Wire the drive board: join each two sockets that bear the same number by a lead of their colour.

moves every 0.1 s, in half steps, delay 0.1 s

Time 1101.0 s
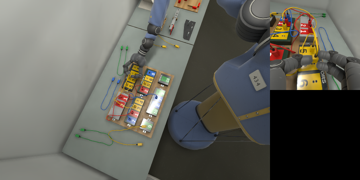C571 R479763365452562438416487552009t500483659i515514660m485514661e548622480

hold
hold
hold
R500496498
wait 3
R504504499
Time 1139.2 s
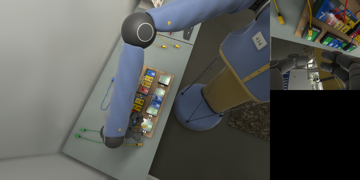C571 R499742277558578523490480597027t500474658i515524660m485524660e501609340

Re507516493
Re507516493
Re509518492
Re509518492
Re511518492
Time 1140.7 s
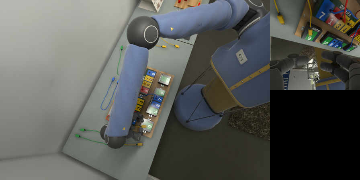C571 R499742277558578522490480597027t500474658i515524660m485524660e505618344

Re517518484
Re517518484
Re517518484
Re519518484
Re521516481
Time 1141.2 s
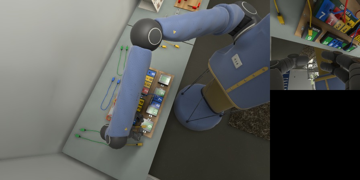C571 R499742277558578522490480597027t500474658i515524660m485524660e508621345

Re521516481
R506498499e522516479
Re524516479
Re524516479
Re526516476
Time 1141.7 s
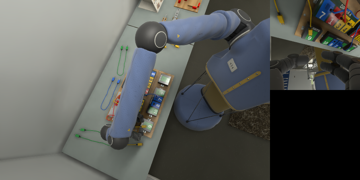C571 R499742277558578522490480597027t500474658i515524660m485524660e512624344

Re524516477
Re524514477
Re522512477
Re520512478
Re518510478
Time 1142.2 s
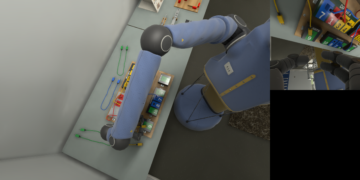C571 R499742277558578522490480597027t500474658i515524660m485524660e517626342

Re516510480
R504502501
Re512510481
hold
hold
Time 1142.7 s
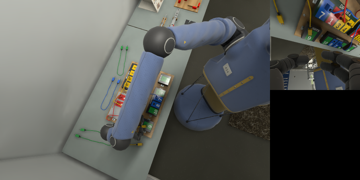C571 R499742277559578523490479597027t500474658i515524660m485524660e519627341

Re509504484
hold
hold
hold
hold
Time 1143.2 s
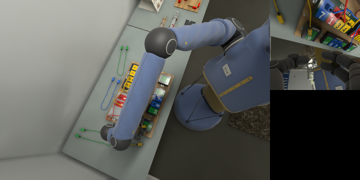C571 R499742277558578523490479597027t500474658i515524660m485524660e521627340

R504530501502500500500t500502500i500499500m500499500
R506560501504498497500t500502499i500498499e485538489
R507584503505498497500t500501500i500499500m500499500e480556480
R507586503505498497500
R507580503504500497500
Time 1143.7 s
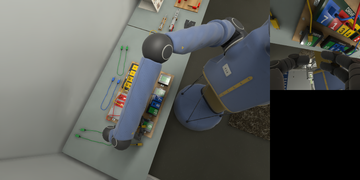C571 R500755278560576526488477597024t500476658i515523660m485523660e518633338

R506562501502500498500
R505544503502500500500
R506532501
R504518501
hold
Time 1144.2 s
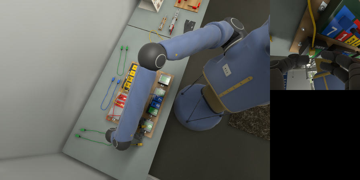C571 R501769278561574527488475596025t500476658i515523660m485523660e514645336

R502498500
hold
hold
hold
R504504497
R505510497
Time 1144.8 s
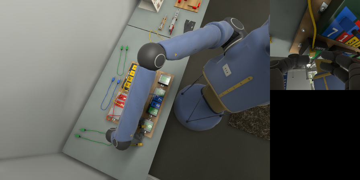C571 R501769278561574527488475596025t500476658i515523660m485523660e513645336

R508512498
R508512498
R506510499
R504510499
hold
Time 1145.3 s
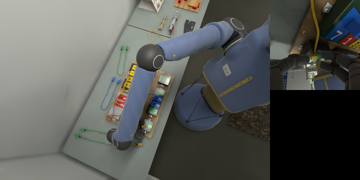C571 R501773278561574527488475596025t500476658i515523660m485523660e512648336

R504502501
hold
R502500500
hold
hold
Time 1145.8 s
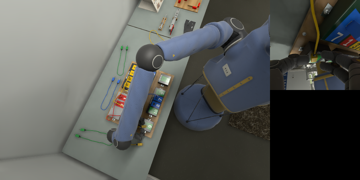C571 R501774278561574527488475596025t500476658i515523660m485523660e511649337

R504498499t500503500i500496500m500496500
Rt500504500i500495500m500495500
Ri500495500
Rt500504500i500495500m500495500
Ri500495500m500495500
Rt500503500i500495500m500495500
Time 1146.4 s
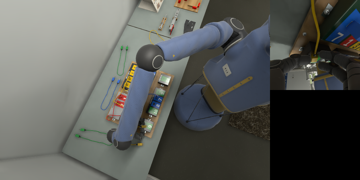C571 R501774278561574527488475596016t500480658i515518660m485518660e511649337

Rt500503500i500494499m500495500
Rt500504500i500494499m500495500
Rt500504500i500494499m500495500
Rt500504500m500495500
Rt500501499i500498499m500500499
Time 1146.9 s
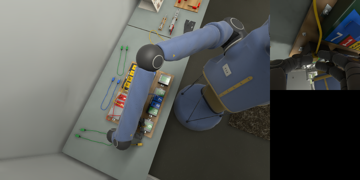C571 R501773278561575527488475596007t500484659i515516661m485511660e511649337

Rt500503497i500495497m500499498
Rt500506495i500493496m500497497
Ri500492496
Rt500507496i500491496
Ri500490496m500498500
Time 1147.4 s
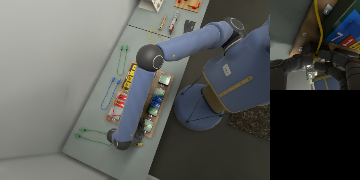C571 R501774278561575527488475596004t500485658i515516661m485507658e512649336

hold
hold
R506496501t500511494i500486494m500495498
R506494501t500517489i500481490m500491494
R504490499
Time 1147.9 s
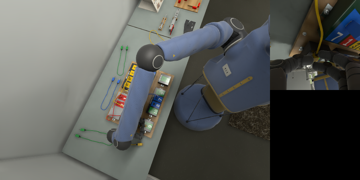C571 R501773278561575527488475596002t500486658i515517661m485503657e512648337

R504486499t500517489i500478488m500493496
R504484499t500516490
R504482501
R502476500m500494497
R502468500
